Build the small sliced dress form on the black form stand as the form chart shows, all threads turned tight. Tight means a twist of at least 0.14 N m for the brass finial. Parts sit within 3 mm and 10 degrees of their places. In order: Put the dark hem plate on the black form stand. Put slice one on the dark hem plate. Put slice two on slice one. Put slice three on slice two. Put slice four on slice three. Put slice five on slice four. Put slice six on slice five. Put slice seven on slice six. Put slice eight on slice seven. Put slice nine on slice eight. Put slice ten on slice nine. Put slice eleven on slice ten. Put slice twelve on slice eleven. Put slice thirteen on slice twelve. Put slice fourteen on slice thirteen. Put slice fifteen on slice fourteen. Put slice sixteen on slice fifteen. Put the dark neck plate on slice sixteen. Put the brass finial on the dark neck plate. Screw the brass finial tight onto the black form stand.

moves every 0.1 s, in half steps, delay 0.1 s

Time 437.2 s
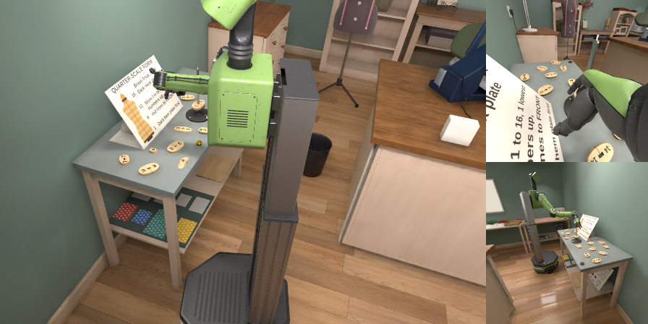C539 R430721643472586542574491567053t515500625i515593626m506543574r490540566e495672582

R484526481501460498500
R485526477501460498500
R484524475501460498500
R487524473499460497500
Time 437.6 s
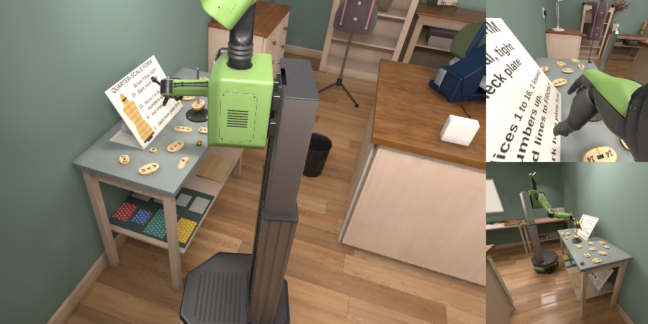C539 R426727639462586533552490585053t515500625i515593626m506543574r490540566e503672583

R487522472499460497500
R492522467499460497500
R492522465499460497500
R496522462499460497500
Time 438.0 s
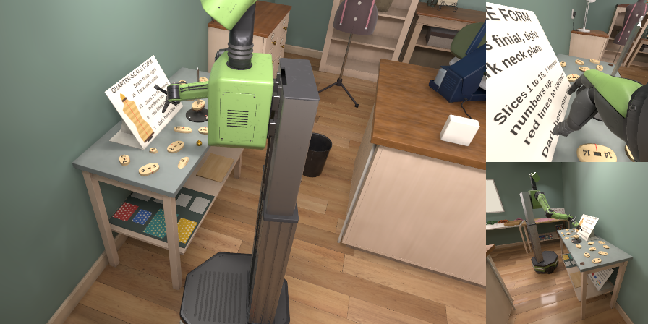C539 R424731632456587521526490596053t515500625i515593626m506543574r490540566e509670584

R498520461499462497500
R500520457499460497500
R502520456499460497500
R504518452499460497500
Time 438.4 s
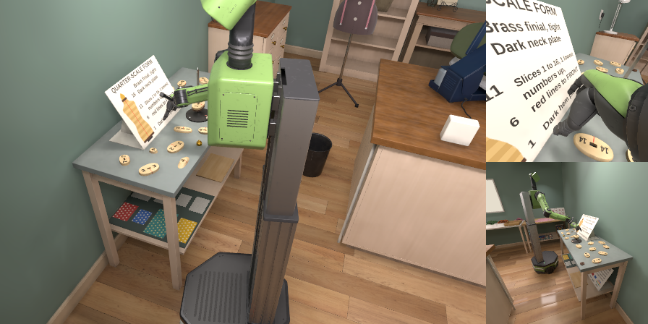C539 R423735623454588507497490599053t515500625i515593626m506543574r490540566e515668585

R506516451497462497500
R511516450497460497500
R514516447497460497500
R517514446496460499500
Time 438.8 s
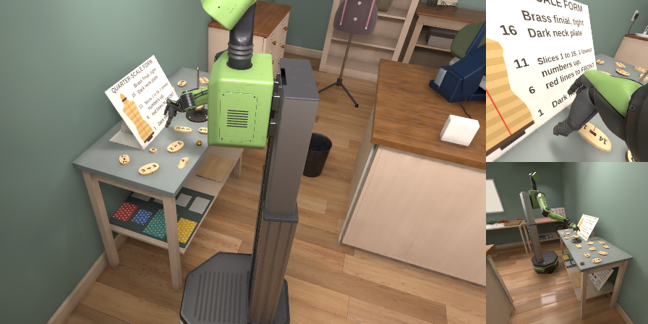C539 R425739613456589493469492595053t515500625i515593626m506543574r490540566e520664586

R519512445496460499500
R522510444496460499500
R524508443496460499500
R529506443494462500500
